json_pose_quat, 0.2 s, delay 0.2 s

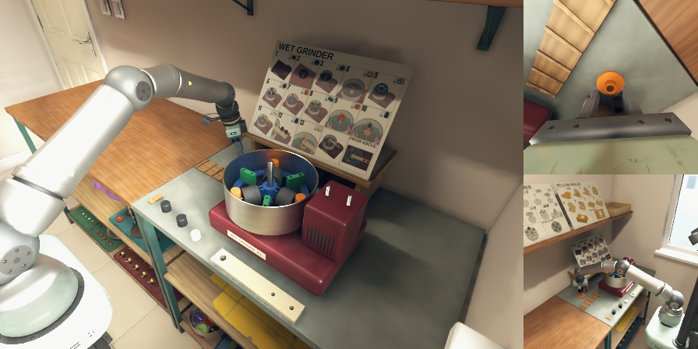R 745 100 891, 14 -15 -98, 70 71 0, 42. Base. Camera 64 -556 1494, 62 50 -60, 63 -78 0
{"arm": {"position": [0.745, 0.100, 0.891], "rotation": [0.095, 0.379, 0.920, -0.041], "gripper": 0.042}, "base": [0.000, 0.000, 0.000]}

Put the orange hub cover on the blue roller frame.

{"arm": {"position": [0.747, 0.097, 0.880], "rotation": [0.095, 0.378, 0.920, -0.041]}}
